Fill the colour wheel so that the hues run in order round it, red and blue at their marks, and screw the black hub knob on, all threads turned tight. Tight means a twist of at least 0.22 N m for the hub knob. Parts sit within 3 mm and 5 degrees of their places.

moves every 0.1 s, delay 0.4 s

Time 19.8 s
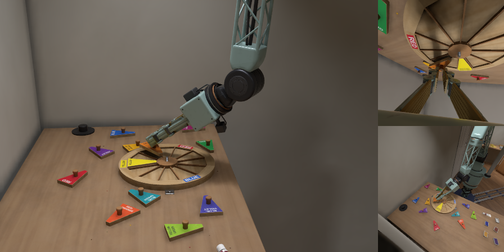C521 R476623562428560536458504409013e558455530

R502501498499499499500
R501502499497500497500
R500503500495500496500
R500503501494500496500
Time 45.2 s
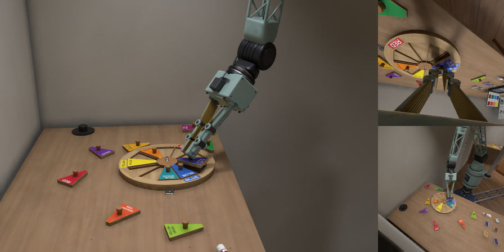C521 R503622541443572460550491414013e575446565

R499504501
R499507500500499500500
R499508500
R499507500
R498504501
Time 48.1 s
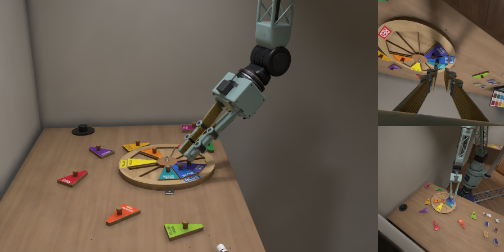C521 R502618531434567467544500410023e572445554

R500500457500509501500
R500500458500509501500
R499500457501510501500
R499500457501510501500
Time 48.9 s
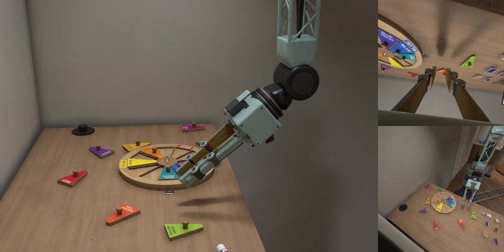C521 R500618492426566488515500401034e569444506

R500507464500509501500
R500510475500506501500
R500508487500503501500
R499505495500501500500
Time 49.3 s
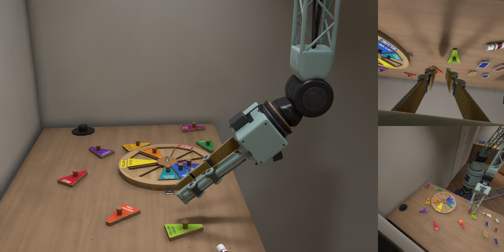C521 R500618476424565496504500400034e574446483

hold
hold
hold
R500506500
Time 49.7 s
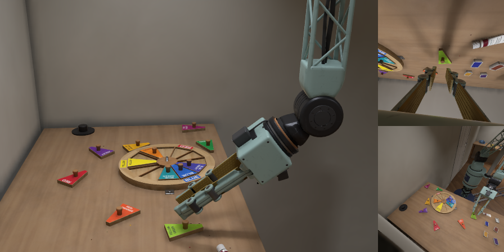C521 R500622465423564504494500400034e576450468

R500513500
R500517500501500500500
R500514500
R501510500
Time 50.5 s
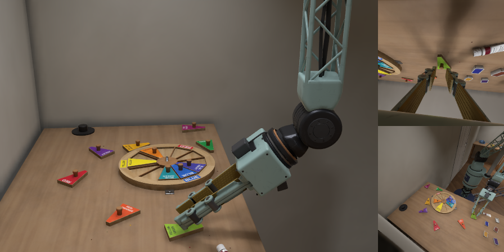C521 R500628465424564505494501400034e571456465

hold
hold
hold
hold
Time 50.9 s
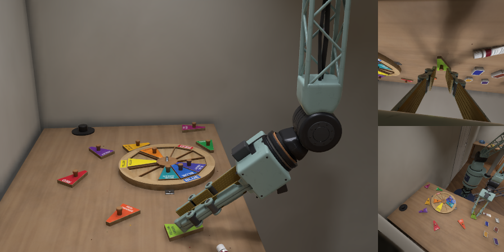C521 R500629465424564505494501400034e570457464

hold
hold
hold
R500494501
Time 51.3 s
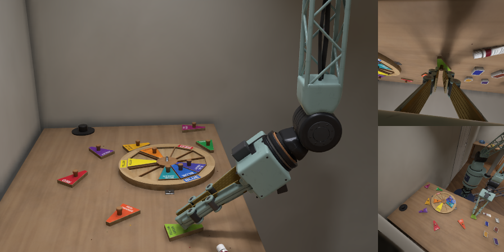C521 R500629465424564505494501400013e570457464

R499486501
R498476505499499500500
R495471512499497500500
R490475527499495501500
R484483541499494502500
R480492548499493502500
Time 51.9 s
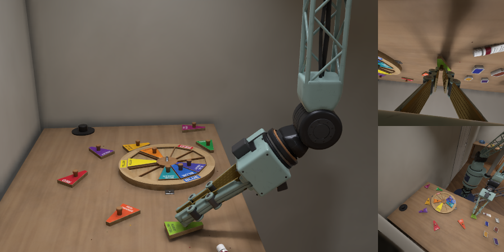C521 R500627465423564505494501400012e572455465

R481497549499493502500
R481500549499494503500
R481500548499494503500
R481500548499494502500
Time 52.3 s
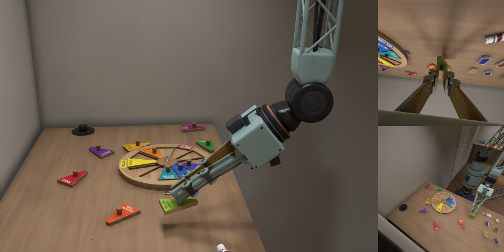C521 R496617475423563500500500400012e574446480

R481500550499493502500
R480500551499493502500
R480500551498493502500
R480501550498494502500
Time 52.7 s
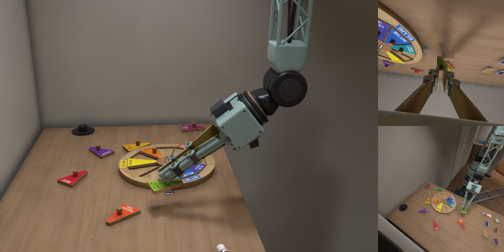C521 R488616495421561492509499400012e567447504

R480502550499494502500
R482505545499494502500
R485507539499495502500
R490511524
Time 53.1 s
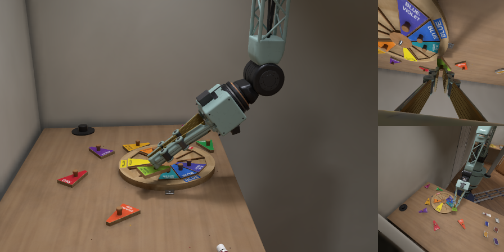C521 R481616514421559485518499402012e563449529

R496514509500499501500
R499510500
hold
hold
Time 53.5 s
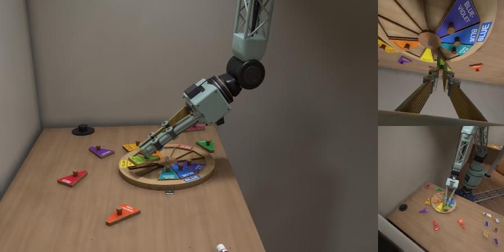C521 R473618535421557476527497404012e562454550

hold
R500502500
R501505500
R501507500
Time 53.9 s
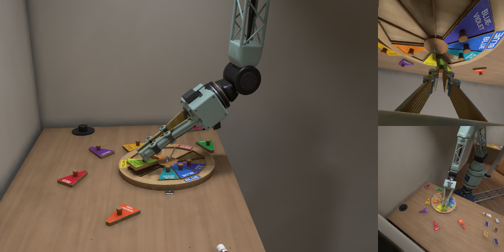C521 R472622538421556475529497404012e559458554

R501507500
R502505501
R503503502501500499500
R502501502502500498500
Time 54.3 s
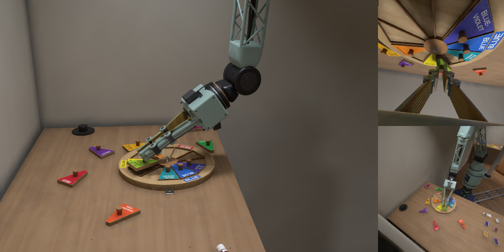C521 R472622538421556475528497404012e558459553

R501501500502500496500
R500502500503500495500
R500503499504501495500
R500502499504501496500
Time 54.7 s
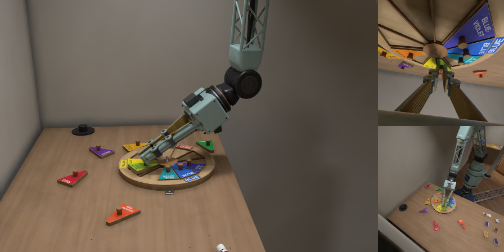C521 R472625538421556475528498404012e557461554

R500502499
R500501500501501499500
hold
R501500500500500499500
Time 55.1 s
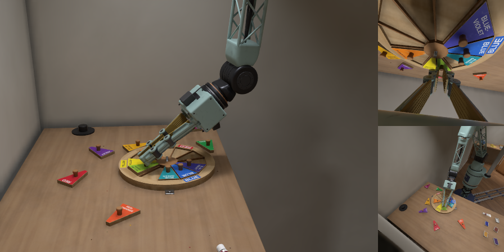C521 R472626538425562477529500404012e559458551

hold
hold
R500500500500500500510
hold
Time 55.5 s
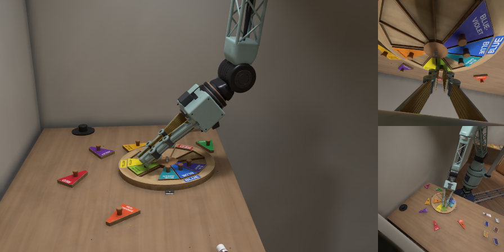C521 R472626538426564480528501404012e559457549

hold
hold
R500499500
R500493500
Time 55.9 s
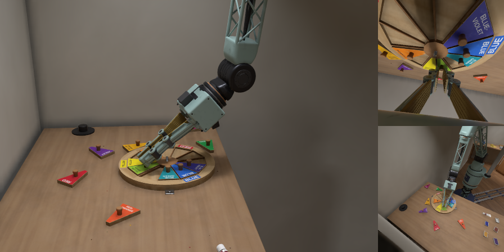C521 R472626538427565479528501404012e559457550

R500487498500501500511
R499482489500505500500
R496483476500509500500
R494488463500512500500
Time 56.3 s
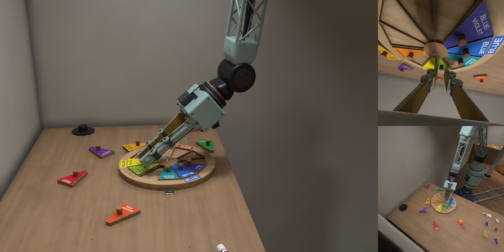C521 R472626538427565479528501404023e560456549

R493493457500513500500
R493497453501514501500
R492499453501515501500
R492500452501515501500
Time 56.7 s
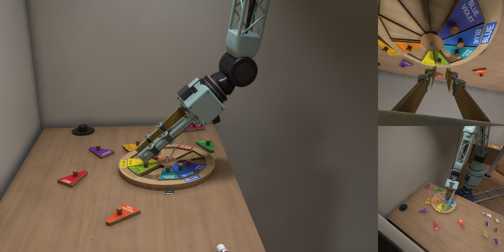C521 R471620533425564483522500403034e563451542

R492501451501515501500
R493501450501516501500
R492502450501516501500
R493503453501515500500
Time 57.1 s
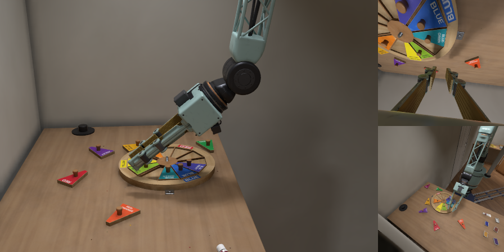C521 R468618515423564497504500400034e563450518

R494505457501513500500
R495507465501511501500
R497510476501508501500
R499509487500505501500
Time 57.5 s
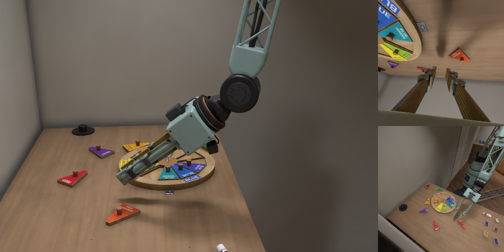C521 R464618497423563511485499401034e564452493

hold
R500501499500500500500
hold
R499500500
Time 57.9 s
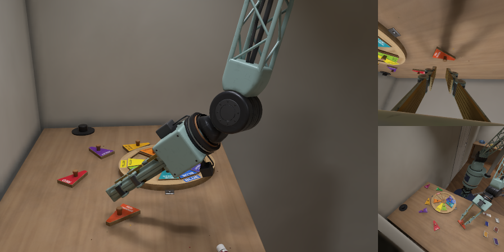C521 R461621480427563526467500406034e564458475

hold
hold
R500506500
R500512500
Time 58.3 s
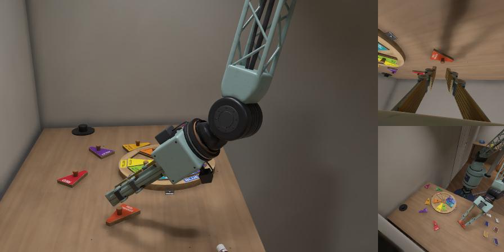C521 R461622479427563527465500406034e564460473

R500516500
R500515500
R500511500
R500506500
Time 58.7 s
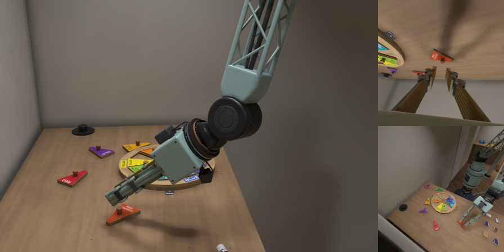C521 R461623479427563527465500406034e563460473

hold
R500501500
hold
R500500500500500500466
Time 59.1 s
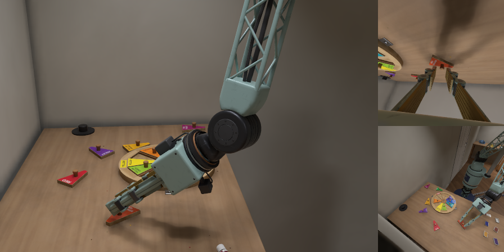C521 R461629479427563527465500406034e560465472

R500500500
hold
hold
hold
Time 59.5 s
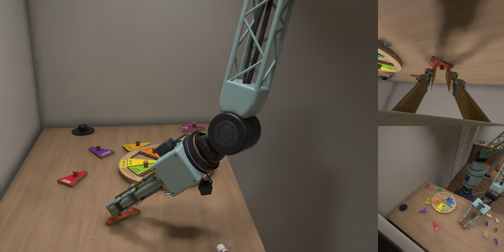C521 R461629479427563527465500406034e560465472

hold
hold
hold
hold
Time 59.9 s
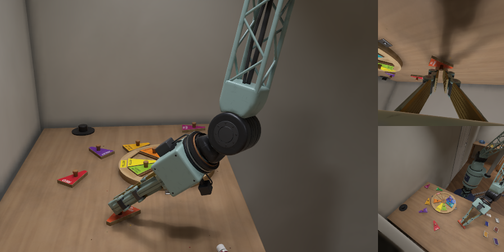C521 R461629479427563527465500406014e560465472

hold
R500494500
R500486501500499500500
R502476505500497500500
R504471513500495499500
R508475529501493499500
R510483543501490499500
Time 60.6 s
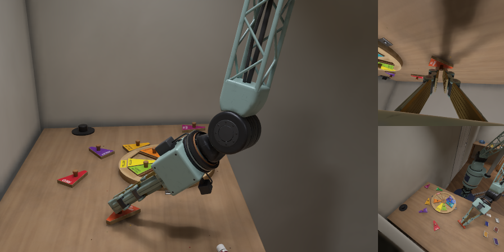C521 R461628479427562527465500406013e560465472

R512492552501488500500
R514497553501488499500
R514500553501489499500
R514501554501489499500
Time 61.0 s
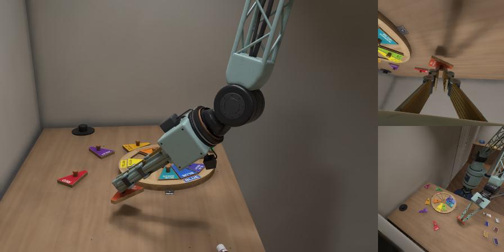C521 R463618485426563523471501404013e565455480

R514501553501489499500
R514500553501489499500
R513500552502489500500
R513500552501489500500
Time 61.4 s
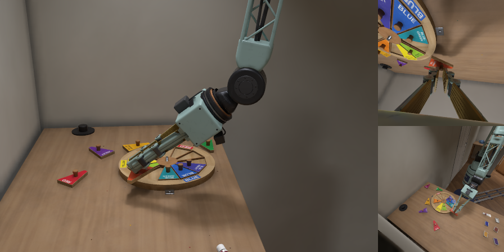C521 R470616509423563511489504401013e565449502

R512500550501489500500
R513500551501489499500
R513501551501489499500
R513502552501489500500
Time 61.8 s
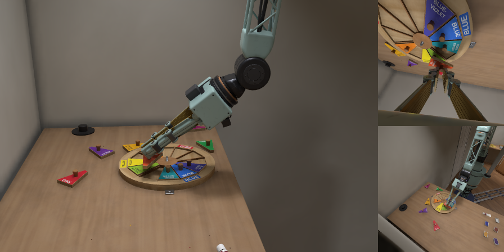C521 R475616528423563501504506400013e565447526

R511505547501490500500
R510508540501491500500
R506512524501494500500
R502513510
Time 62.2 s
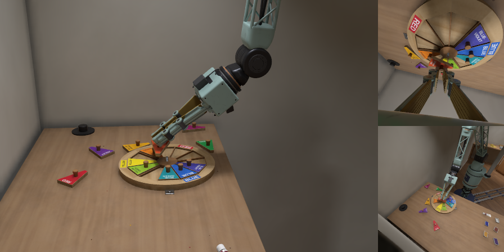C521 R481616549424564491519508402013e569447551

R500511501
hold
hold
hold
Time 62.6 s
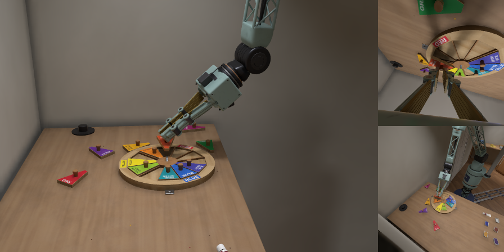C521 R485619566425564481532509406013e573450570

R499503499501500499500
R499506498
R500508498
R500507499
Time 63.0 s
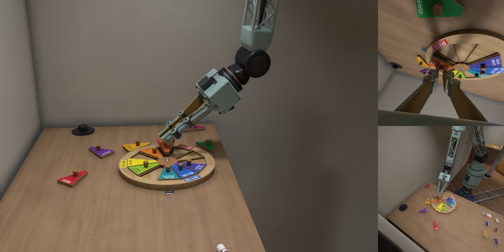C521 R485622566425564482531510406013e571452571

R501504498
R500503496
R501501497498500500500
R500502498496500500500
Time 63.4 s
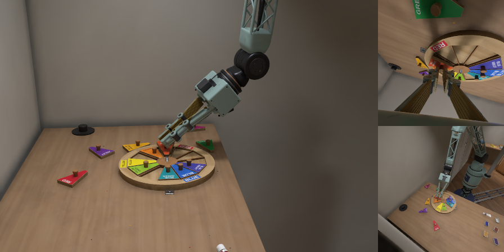C521 R485624565426565482532510406013e570453571

R500502501494500499500
R500503501494500499500
R500503502495500500500
R501502501497500500500
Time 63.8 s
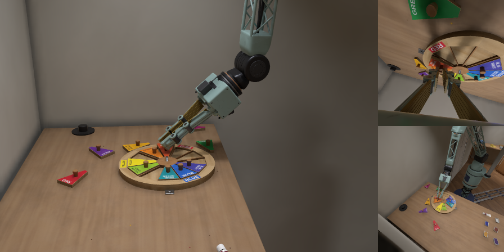C521 R485625565426564482531509405013e568455571

R500501501498500500500
hold
hold
R500500500500500500510
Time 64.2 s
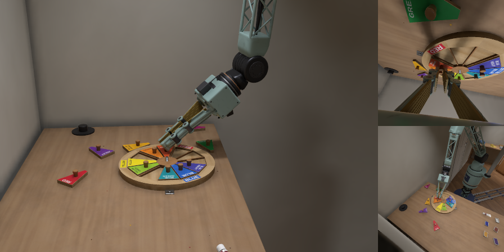C521 R485626565426563476532502405013e568457575

hold
hold
hold
R500499500
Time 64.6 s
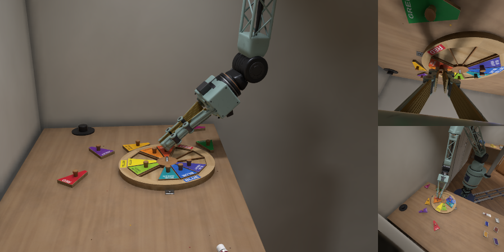C521 R485626565426563476532500405013e568457576

R500493500
R499486501500500500511
R490481508500501500500
R477481517500502500500
R466488526500502500500
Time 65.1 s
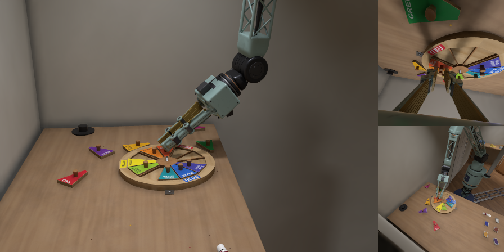C521 R485626566426563475532500405023e568457576

R460495531500502501500
R461501531500503501500
R466505527500503501500
R477507518500503502500
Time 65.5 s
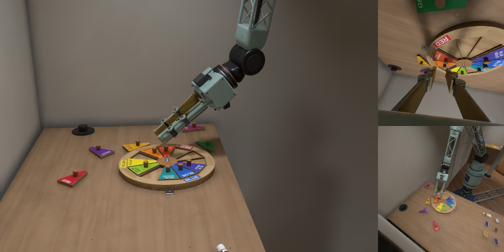C521 R481620569426563476530500405034e572453575

R486510511
R494507504
hold
hold
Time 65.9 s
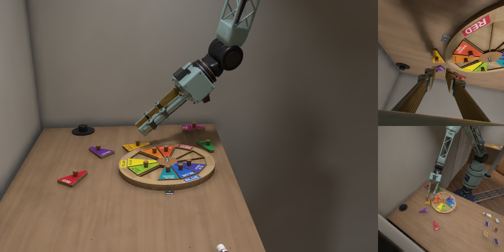C521 R467619580426563477528499404034e569458579

hold
R500507500
R501513499500501501500
R500517499
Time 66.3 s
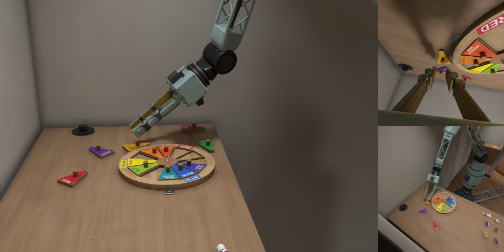C521 R462622584424562479527500404034e567461581

R500515499
R500510500
R501506500
R501502500
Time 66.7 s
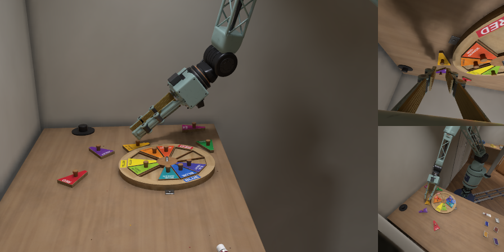C521 R462624584424562479526500404034e565463581

R500501500
hold
R500500500500500500466
hold
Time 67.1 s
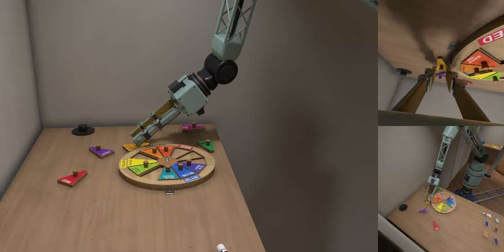C521 R462629584423561480526500403034e563467582

hold
hold
hold
hold
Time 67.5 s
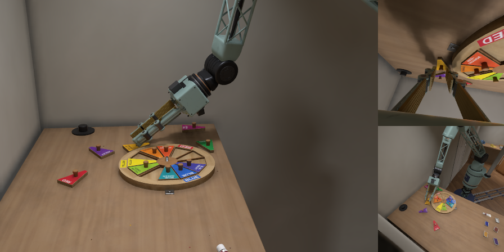C521 R462630584423561480526500403034e563467582

hold
hold
R500492500
R500484500500501500500
